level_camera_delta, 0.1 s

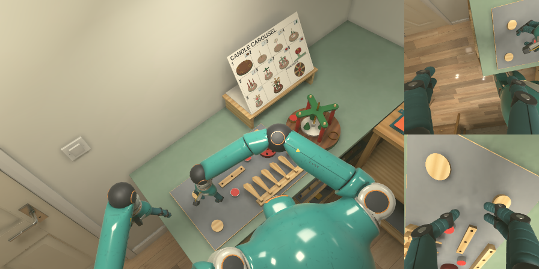R -137 1208 513, 4 100 5, -89 1 46, 44, tips 0 -31 145, 12 30 147, -12 30 147. L -320 972 333, -1 100 0, 93 1 38, 126, tips 0 75 145, 12 -74 147, -12 -74 147. Base. Camera 1286, -12 82 56, 99 14 0

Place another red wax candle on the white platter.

R500500500500500500501t500500500i500500500m500500500 L500500500500500500500 B498469500
